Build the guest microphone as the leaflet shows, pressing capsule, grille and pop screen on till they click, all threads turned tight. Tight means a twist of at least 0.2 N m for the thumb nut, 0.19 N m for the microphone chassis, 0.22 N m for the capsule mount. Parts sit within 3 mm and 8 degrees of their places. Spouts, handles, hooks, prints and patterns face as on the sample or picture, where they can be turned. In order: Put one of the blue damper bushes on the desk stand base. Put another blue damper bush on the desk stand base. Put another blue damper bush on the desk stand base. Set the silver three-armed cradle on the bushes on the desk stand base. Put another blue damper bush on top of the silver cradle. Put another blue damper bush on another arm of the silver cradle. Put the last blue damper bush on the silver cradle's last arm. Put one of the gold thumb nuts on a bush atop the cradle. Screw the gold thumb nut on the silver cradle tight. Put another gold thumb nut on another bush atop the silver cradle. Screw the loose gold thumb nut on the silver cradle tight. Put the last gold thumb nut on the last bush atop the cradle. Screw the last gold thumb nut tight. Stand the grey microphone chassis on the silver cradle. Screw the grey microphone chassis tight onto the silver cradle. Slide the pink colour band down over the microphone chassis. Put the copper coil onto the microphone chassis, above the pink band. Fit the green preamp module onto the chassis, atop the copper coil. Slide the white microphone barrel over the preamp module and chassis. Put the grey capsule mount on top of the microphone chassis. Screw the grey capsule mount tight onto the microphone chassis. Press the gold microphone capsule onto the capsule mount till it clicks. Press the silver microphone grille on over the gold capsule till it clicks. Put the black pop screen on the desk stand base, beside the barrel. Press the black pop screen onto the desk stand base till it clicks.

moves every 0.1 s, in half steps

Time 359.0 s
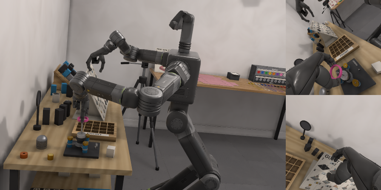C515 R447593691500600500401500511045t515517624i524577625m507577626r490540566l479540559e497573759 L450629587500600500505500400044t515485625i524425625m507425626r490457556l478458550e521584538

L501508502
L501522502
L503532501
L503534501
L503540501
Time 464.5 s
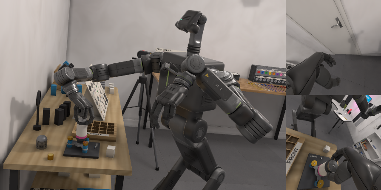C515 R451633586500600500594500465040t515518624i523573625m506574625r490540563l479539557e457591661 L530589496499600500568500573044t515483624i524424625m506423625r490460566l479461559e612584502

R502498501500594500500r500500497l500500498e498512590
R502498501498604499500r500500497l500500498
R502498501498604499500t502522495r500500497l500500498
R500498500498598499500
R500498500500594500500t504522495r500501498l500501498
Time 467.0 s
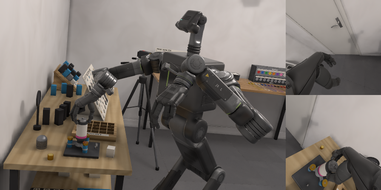C515 R450633586500600500412500453044t515516624i524575625m506576625r490542556l478541551e459598675 L530589495499600500568500573044t515483624i524424625m506423625r490460566l479461559e612584502

R500498504500398500500t499497500i500503500m500503500
R500498504500398500500t500497500
R499496502498404499500i500502500r500500501l500499501
R500496500498410499500t501500500i500502500m500501500r500498503l501498503
R500496500498416499500t500501500r500499506l500499505
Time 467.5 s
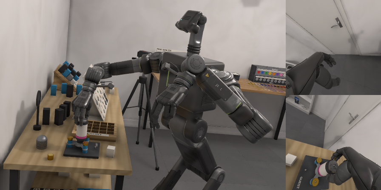C515 R451633586500600501479501402051t515513624i524578625m506579625r490541558l478540552e458592687 L530589496499600500568500573044t515483624i524424625m506423625r490460566l479461559e612584502

R501498503498416499500t500501500l500499504
R501500503500414500500r500500503
R501498503500410500500r500500502l500500502
R502498501500404500500r500500502l501500502
R504498501500396500500r500500502
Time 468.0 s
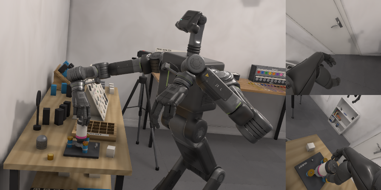C515 R451633586500600500554501416051t515514624i524579625m506579625r490540564l478539558e457592678 L530589496499600500568500573044t515483624i524424625m506423625r490460566l479461559e612584502

R504498501500392500500r500500502l500500502
R503498503500396500500r500500502e498480402
R503498503500414500500l500500501
R501496503500438500500
R501496503500466500500
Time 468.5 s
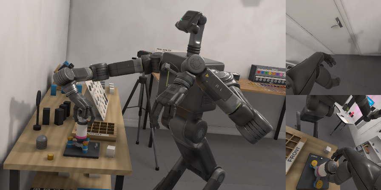C515 R451633586501600500598499481051t515514624i524579625m506579625r490540566l478539560e457589657 L530589495499600500568500573044t515483624i524424625m506423625r490460566l479461559e611584502

hold
hold
hold
R499500502499494502500i500497500m501498500
R501500503499490502500i500495500m501495500
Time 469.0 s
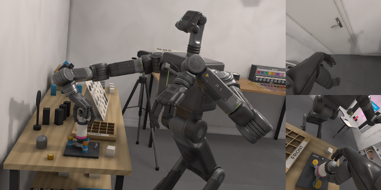C515 R451633586500600500599500488051t515513624i524579625m506579625r490540566l478539560e457588655 L530589496499600500568500573044t515483624i524424625m506423625r490460566l479461559e612584502

R501498503500492500500i500495500
Ri500495500m500495500
Ri500501500m499500500
R501498503500502500500t500506500i500499500m500499500r500500499l500500499
R501498503500522500500t500514499i499496499m500496499r500500497l501500497
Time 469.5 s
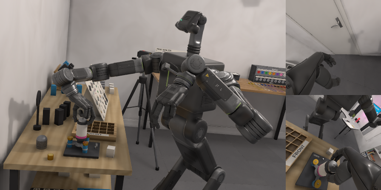C515 R451633586500600500600500491045t515514624i524574625m506574625r490540566l478539559e457588654 L530589496499600500568500573044t515483624i524424625m506423625r490460566l479461559e612584502

R501498503500546500500t501520497i499492499m500492498
R501498503500574500500r500500497l501501497e492512572
R502498501500594500500t502520496i499490498m499491497r500500497
R502498501499606502500l500500498
R500498500497608501500m500491498r500500497l500500498
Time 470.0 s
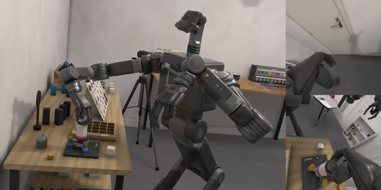C515 R451633586500600501572501431040t514517624i524572625m506572625r491540561l479540555e456591672 L530589496499600500568500573044t515483624i524424625m506423625r490460566l479461559e612584502

R500498500498604499500l500500498
R499498502498598499500t503520496r500500497l500501498e506490565
R499498502500592500500
R502498501500586500500
R502498501500584500500r499501499l500501498
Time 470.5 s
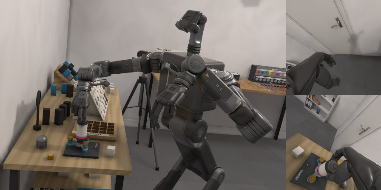C515 R450633586500600501496501400040t515517624i524572625m506572625r491540558l479541552e458590687 L530589496499600500568500573044t515483624i524424625m506423625r490460566l479461559e612584502

R501498503500586500500
R501498503500594500500
R501498503500600500500r500501499
R501498503500604500500
R501498503500606500500
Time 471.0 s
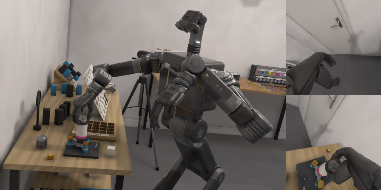C515 R450633586500600500429500429040t514517624i524572625m506572625r490542556l478542551e458595681 L530589496499600500568500573044t515483624i524424625m506423625r490460566l479461559e612584502

R501498503500590500500t505519497r500502499e503522422
R501498503503566499500
R500498504503538499500
hold
hold
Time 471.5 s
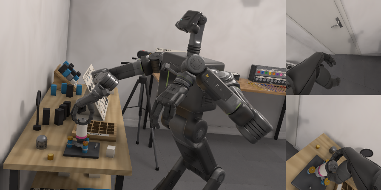C515 R450633586500600500402500480040t513518624i524572625m507573625r490543556l478542551e459599668 L530589495499600500568500573044t515483624i524424625m506423625r490460566l479461559e612584502

Rt507518496i498490498m499489496
Rt505514498i499493499m499492498
R501498503500496500500t501505500i500497500m500497500
R501498503500488500500t499500500i500501500m500501500
R501498503500472500500t499499500m500501500
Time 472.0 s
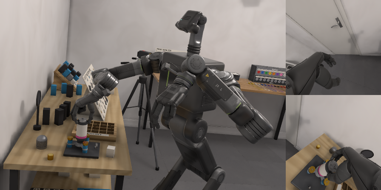C515 R450633586500600500403500476042t514517625i525573626m506574626r490543556l478542551e459598669 L530589496499600500568500573044t515483624i524424625m506423625r490460566l479461559e612584502

R501498503500454500500t499499500i500502500m500502500
R501498503500428500500t499498500i500502500m500502500e494476562
R501498503500412500500t500496500i500505500m500506500r500499501l500499501
R501496503500420500500r500499502
R501498503498440499500t501499500m500503500r500498506l500499504
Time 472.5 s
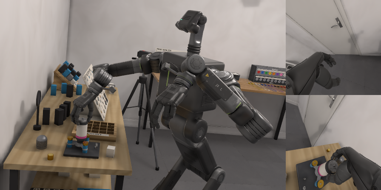C515 R450633586500600501433500426052t514513625i524578625m506580626r490543557l478541551e458594683 L530589496499600500568500573044t515483624i524424625m506423625r490460566l479461559e612584502

R500498500498468499500t501501500r500499504l500499504
Ri499501500m500499500r500499506l501499506
Rt501501500r500499505
Rr500498503l501499504
R501498503500500500500t501503500i500497500m500497500r500500502
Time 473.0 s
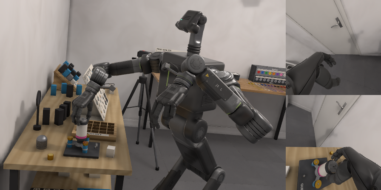C515 R450633586500600500444500417051t515513625i523579625m506580626r490540565l479539559e458593685 L530589496499600500568500573044t515483624i524424625m506423625r490460566l479461559e612584502

R501498503500494500500t500505500i500495500m500494500r500500501l500500501
R501498503500490500500t500505500i500495500m500494500
R501498503500492500500t500500499i500495500m500494500
Rt500501500i500499500m500499500
R499498502t500509499i500497500m500496499r500500499l500500499
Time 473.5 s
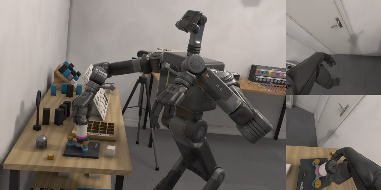C515 R450633586500600500448500414043t515516624i524574626m506574626r490540566l479539560e458592686 L530589496499600500568500573044t515483624i524424625m506423625r490460566l479461559e612584502

R501498503500502500500t501517498i499494499m500493498r500500497l501500497
R501498503500518500500t501520496i499492498m500492497
R499498502500536500500m500492497r500500497l501501497
R499498502500562500500t502520496i499490498m499489496r500500497
R497498503500582500500r500500497l500500498e498516445
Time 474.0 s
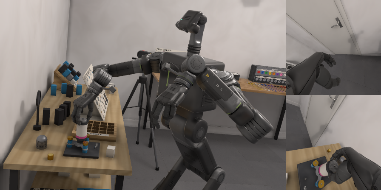C515 R451633586501600500425501434039t510519624i525572625m507574626r490540561l479540555e458595682 L530589495499600500568500573044t515483624i524424625m506423625r490460566l479461559e612584502

R496498505499592502500t508519496m499487496r500500497l500500498
R495496507501592503500t511519496r500500497l500500498
R497496507502574501500
R498496510502554501500t512520496m498486496r499501498l500501498
R498496510500530500500
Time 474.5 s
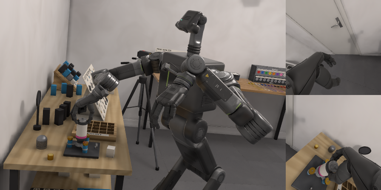C515 R450633586500600500400500490040t511518624i524572625m507574626r490540557l479540552e459599666 L530589495499600500568500573044t515483624i524424625m506423625r490460566l479461559e611584502

Rt512521496i498492498
Rt511521496m499489497r500501499l500501499
hold
hold
Rm500490497r500502499
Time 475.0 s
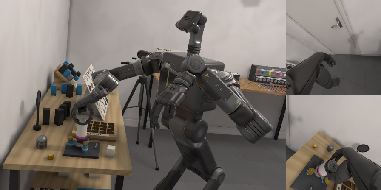C515 R450633587500600500400500492039t513518624i524572625m506572625r490542556l478542551e460600665 L530589496499600500568500573044t515483624i524424625m506423625r490460566l479461559e611584502

R502498501500498500500t505511499i499495500m500495499r500501500
R502498501500492500500t500501500i501500500m500499500r500499500
R503498499500482500500t500499500i500501500m500501500
R503498499500470500500t500499500i500502500m500502500e493486527
R502498501500452500500t500498500i500502500m500502500
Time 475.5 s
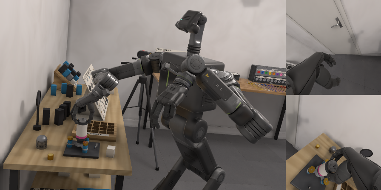C515 R450633586500600500403500476044t513516624i525574625m505575626r490541556l478542551e459598668 L530589496499600500568500573044t515483624i524424625m506423625r490460566l479461559e612584502

R502498501500432500500t500497500i500502500m500502500
R501500503500420500500t501496500i499504500m501505500r500499502l500499503
R501498503498414499500t502498500i499504500r500499506
R501498503498424499500t502500500r500499505l501498506
R501498503498442499500
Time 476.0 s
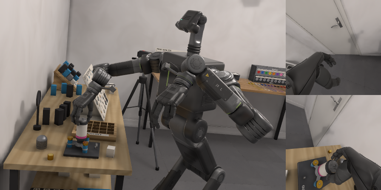C515 R451633586500600500439500421052t514513624i524579625m506580626r490540561l479540556e458594683 L530589496499600500568500573044t515483624i524424625m506423625r490460566l479461559e612584502

R499496502498464499500r500500502l500500503
Rm500499500r500500502l500500502
R501498503500496500500r500500502
Rr500500502
Rr500500502l500500501
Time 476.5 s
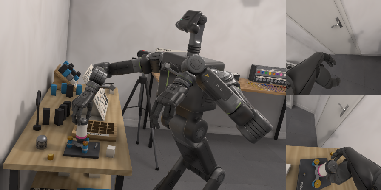C515 R450633586500600500449500414051t515514624i524579625m506579626r490540565l478539559e458593686 L530589496499600500568500573044t515483624i524424625m506423625r490460566l479461559e612584502

hold
R501498503500498500500t500503500i500497500m500496499
R501498503500494500500t500505500i500495500m500494499
R499498502500490500500t500505500i500495500
Rt500505500i500495500m500500501
Ri500499500m500499500
